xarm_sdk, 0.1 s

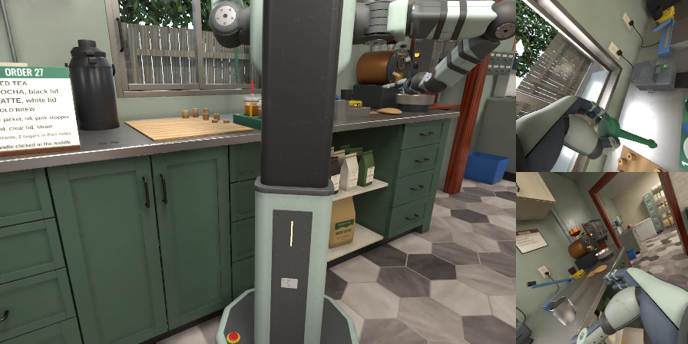R 417 -378 1091, 76 63 -18, 64 -77 0, 81, tips 13 -16 101, 18 94 102, 3 95 103, -11 95 99. L 596 289 1321, 1 0 -100, -98 -18 -1, 30, tips 13 -18 104, 20 -60 106, 5 -60 105, -9 -36 47. Base. Camera -902 2 1131, 95 12 -30, 12 -99 1
right.set_servo_cartesian([416.6, -378.3, 1091.2, 179.8, -79.8, 39.7])
right.set_gripper_position(850)
right.move_thumb(12.6, -15.7, 100.7)
right.move_index(17.9, 94.3, 101.7)
right.move_middle(3.4, 94.9, 102.8)
right.move_ring(-10.6, 95.2, 99.3)
left.set_servo_cartesian([595.9, 288.5, 1321.0, -179.5, 0.1, -79.9])
left.set_gripper_position(316)
left.move_thumb(12.8, -17.6, 104.2)
left.move_index(19.7, -60.4, 105.5)
left.move_middle(4.7, -60.1, 105.1)
left.move_ring(-8.8, -35.9, 47.4)
base.move(0.0, 0.0, 0.0)

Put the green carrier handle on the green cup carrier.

right.set_servo_cartesian([416.4, -378.2, 1091.3, 179.4, -79.8, 40.1])
right.set_gripper_position(848)
right.move_thumb(13.1, -15.3, 101.0)
right.move_index(18.0, 94.9, 100.9)
right.move_middle(3.4, 94.9, 102.7)
right.move_ring(-10.5, 95.2, 99.2)
left.set_servo_cartesian([580.5, 235.3, 1323.8, -179.4, -0.2, -84.0])
left.set_gripper_position(159)
left.move_thumb(15.0, -45.1, 95.2)
left.move_index(17.9, -44.6, 101.5)
left.move_middle(5.2, -46.5, 100.2)
left.move_ring(-8.8, -35.9, 47.3)
